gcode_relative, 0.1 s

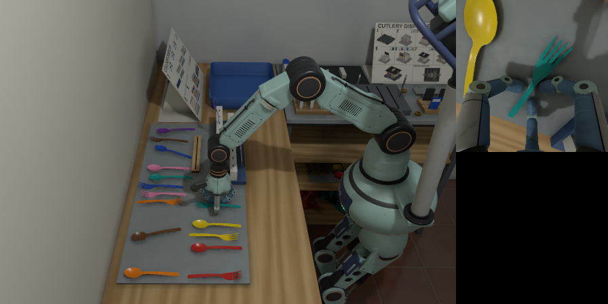R 548 69 859, 1 5 -100, -4 -100 -5, 27, tips 0 -22 132, 19 11 132, -19 11 132. Base. Camera 530 1086 1973, -1 -76 -65, -100 0 2

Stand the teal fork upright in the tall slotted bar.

G91 G1 X0.0 Y0.0 Z-0.3 A0.0 B0.0 C0.0 S27.5
